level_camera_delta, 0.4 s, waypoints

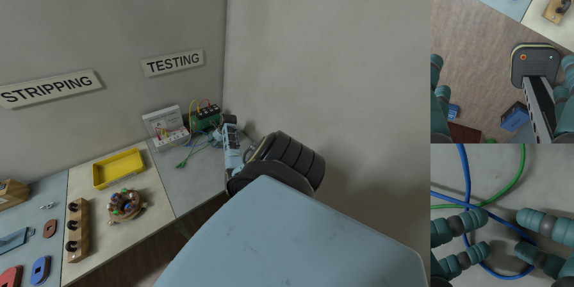R 7 657 583, -25 94 24, 69 0 72, 22, tips 19 -19 109, 19 19 109, -19 19 109, -19 -19 109. L -521 372 -106, 0 100 0, 55 0 84, 112, tips 19 66 131, 19 -66 131, -19 -66 131, -19 66 131. Base. Head -57 49. Camera 663, 0 76 65, 100 0 0

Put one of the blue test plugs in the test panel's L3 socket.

R528506485499498499500t500499500i500500500m500500500r500500500 L500500500 B500500500
